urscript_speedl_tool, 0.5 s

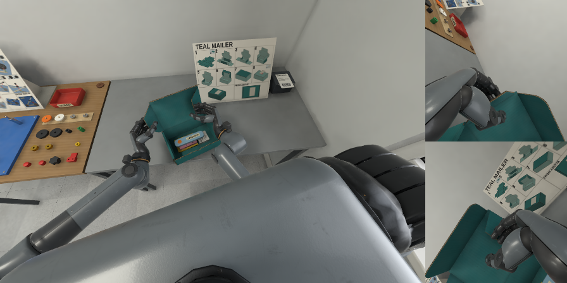R -74 475 386, -96 0 27, 27 15 95, 31, tips 17 23 124, 26 70 125, 6 71 125, -15 70 121. L -250 479 331, 53 -12 84, 83 -16 -54, 26, tips 17 -27 123, 26 -69 125, 6 -69 124, -14 -66 121. Base. Head -20 63. Camera 1458, 0 89 45, 100 0 0

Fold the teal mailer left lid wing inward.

speedl(in_tool([0.000, 0.000, 0.000, 0.00, 0.00, 0.00]), a=5) # right
rq_move(175) # right
set_thumb([0.000, 0.000, 0.000]) # right
set_index([0.000, 0.000, 0.000]) # right
set_middle([0.000, -0.002, 0.000]) # right
set_ring([0.000, 0.000, 0.000]) # right
speedl(in_tool([-0.003, -0.010, 0.002, 0.52, -0.05, 0.01]), a=5) # left
rq_move(200) # left
set_thumb([-0.001, -0.009, 0.000]) # left
set_index([0.000, 0.000, 0.000]) # left
set_middle([0.000, 0.000, 0.000]) # left
set_ring([0.001, -0.005, 0.001]) # left
set_base([0.000, 0.000, 0.000])
set_head([0.00, 0.00])
